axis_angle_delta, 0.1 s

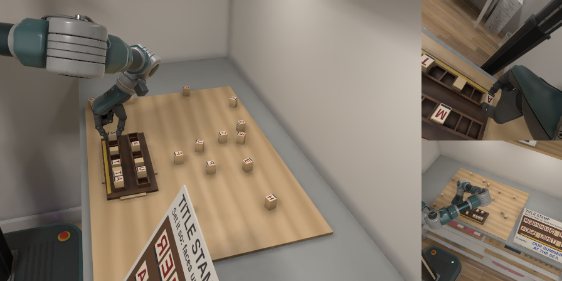R 374 -119 45, -1 0 -100, -100 1 1, 9, tips 16 29 124, 16 61 125, 7 45 63, -10 42 56, -22 42 51. Base. Camera 390 -1030 643, 23 78 -58, 96 -27 1

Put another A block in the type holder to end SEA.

position: 0.0 0.0 0.0; gripper: 0.9; thumb: 0.0 -0.1 0.0; index: 0.0 0.1 0.0; middle: 0.0 0.0 0.0; ring: 0.0 0.0 0.0; little: 0.0 0.0 0.0
base: 0.0 0.0 0.0
